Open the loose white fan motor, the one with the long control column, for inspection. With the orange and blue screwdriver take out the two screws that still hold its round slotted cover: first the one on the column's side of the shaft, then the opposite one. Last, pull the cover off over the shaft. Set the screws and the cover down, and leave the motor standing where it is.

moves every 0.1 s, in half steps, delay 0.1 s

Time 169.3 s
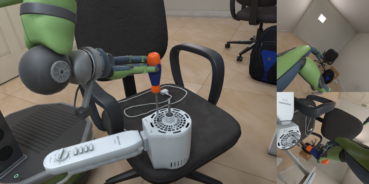C531 R507552369594518530466525591021t526549644i522587645m505583647e472452377 L428491569596527490487512402118t515527641i523390644m506390644e346395569

R485484513499558497500
R480490523501588498500
R479494530501606498500
R481498535500614500500
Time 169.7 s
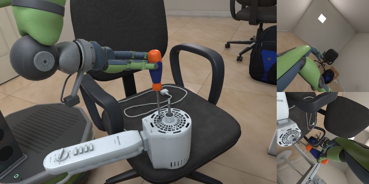C531 R506550369598517505491526596021t526549644i523587645m506583647e472446377 L427491570596527490487512402118t515527641i523390644m506390644e346395570

R484500537502612501500
R487500536501610503500
R492500534501606503500
R497500534499604502500e523520520
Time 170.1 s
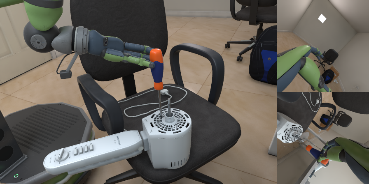C531 R504550371583516447548525584021t526549644i523587645m506583647e472441378 L427491570596527490487512402118t515527641i523390644m506390644e346395570

R502500532500600500500e525528521
R507500532500600500500e527530522
R513498529500600500500e526536524
R516500526500600500500e523540520
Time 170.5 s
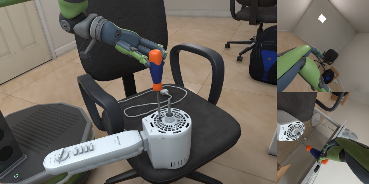C531 R502550374542516411585526545021t526549644i523587645m506583647e476444382 L428491570596527490487512402118t515527641i523390644m506390644e346395570

R515502523500590500500
R510506516
R502506510502526501500
R497506501501504498500
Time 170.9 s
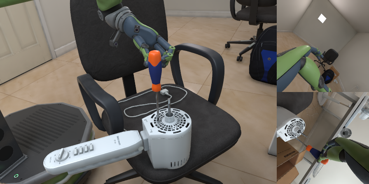C531 R502551377496516401597526500021t526549644i523587645m506583647e479450385 L428491570596527490487512402118t515527641i523390644m506390644e346395570

R496506498501494498500
R496506498
R496506500
hold
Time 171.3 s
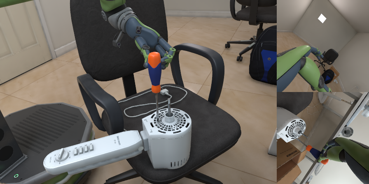C531 R502552378495517402597526499021t526549644i523587645m506583647e480452385 L427491570596527490487512402118t515527641i523390644m506390644e346395570

hold
R498502499
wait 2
R498498499
R498494499
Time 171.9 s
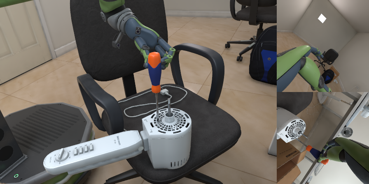C531 R502552378495517402597525500021t526549644i523587645m506583647e480452385 L428491570596527490487512402118t515527641i523390644m506390644e346395570

R498492499502500501500
R498494499502500501500
R498498499502500501500
R496502498
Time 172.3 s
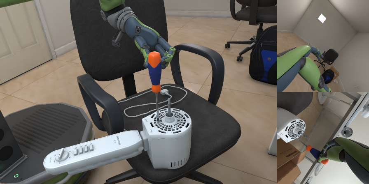C531 R502552378495518402597526500021t527549644i523587645m506583647e480451385 L428491570596527490487512402118t515527641i523390644m506390644e346395569

R496504500
R495506502500498500500
R495508502500496500500
R495510502502492501500
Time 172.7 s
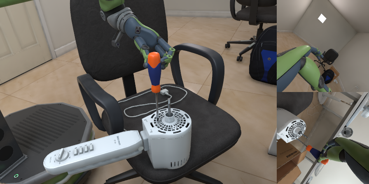C531 R502552378496518402597526500021t526549644i523587645m506583646e480451385 L427491570596527490487512402118t515527641i523390644m506390644e346395570

R491510500502486501500e495506493
R489512499502480501500
R484514497501472503500
R483516494501462503500
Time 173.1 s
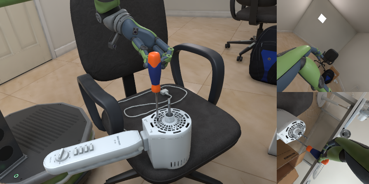C531 R501553378502517402597525506021t525549645i522587645m505583646e479452385 L427491570596527490487512402118t515527641i523390644m506390644e346395570

R479516488500448504500e492490489
R477514482500434504500e486488484
R477514475502424505500e481480480
R477512473501420507500e479478479
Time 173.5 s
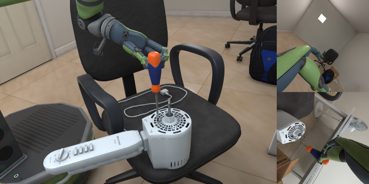C531 R501553377531516406591524534021t524549645i522587645m505583647e478450384 L427492570596527490487512402118t515527641i523390644m506390644e346395570

R481512471501418507500
R484512470499416506500
R486512469499416506500
R491512469498416508500
